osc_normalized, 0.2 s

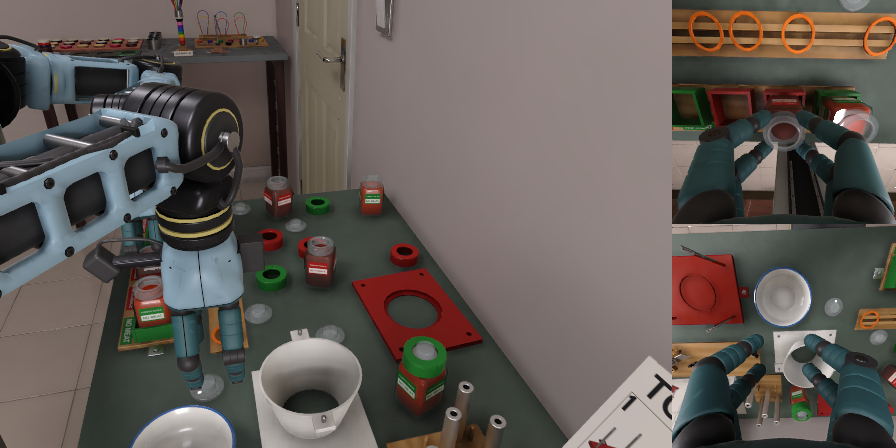R 372 -270 190, 0 0 -100, 2 100 0, 41, tips 19 -29 131, 19 29 131, -19 29 131, -19 -29 131. L 276 75 94, -1 0 -100, 0 -100 0, 24, tips 19 20 130, 19 -20 131, -19 -20 130, -19 20 131. Base. Camera 392 -636 538, 22 83 -51, 97 -25 2

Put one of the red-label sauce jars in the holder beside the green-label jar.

[0.000, 0.000, 0.000, 0.000, 0.000, 0.000, 0.26, 0.000, 0.000, 0.000, 0.000, 0.000, 0.000, 0.000, 0.000, 0.000, 0.000, 0.000, 0.000, 0.005, -0.004, -0.020, 0.000, 0.000, 0.000, 0.84, 0.000, 0.000, 0.000, 0.000, 0.000, 0.000, 0.000, 0.000, 0.000, 0.000, 0.000, 0.000, 0.000, 0.000, 0.000]
